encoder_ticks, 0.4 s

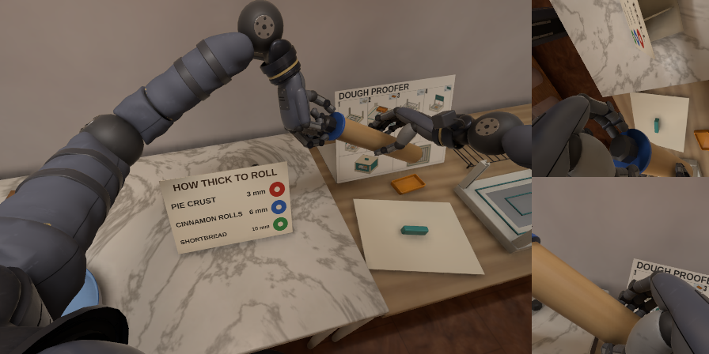R joints 97 39 -116 84 -45 14 173, 649 -80 239, -1 53 -85, 88 41 25, 41, tips 15 18 124, 21 74 125, 4 74 125, -12 75 121, -27 73 109. L joints 69 29 -51 90 -87 91 20, 574 44 318, 46 -75 -49, 68 -6 73, 42, tips 15 -18 125, 24 -75 125, 6 -75 125, -10 -40 66, -21 -39 59. Torso joints 813. Base. Camera 124 24 660, 61 20 -77, 31 -95 0
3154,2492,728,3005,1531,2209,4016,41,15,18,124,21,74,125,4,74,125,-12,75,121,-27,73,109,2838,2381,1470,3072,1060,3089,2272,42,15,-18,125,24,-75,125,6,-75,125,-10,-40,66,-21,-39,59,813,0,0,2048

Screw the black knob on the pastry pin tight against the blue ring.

3157,2493,727,3008,1531,2209,4018,27,15,61,108,20,52,119,5,60,120,-12,69,120,-28,70,109,2709,2388,1589,2994,1289,2969,2600,42,15,-18,125,24,-74,125,6,-75,125,-10,-40,66,-21,-40,59,813,0,0,2048
